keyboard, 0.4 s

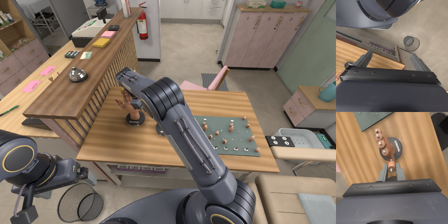R -93 575 504, 38 93 -2, -37 13 -92, 21. L -273 446 103, 0 100 0, -96 0 -27, 110. Camera 738, 0 76 65, 100 0 0

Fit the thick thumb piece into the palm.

R> d11 f25 x21
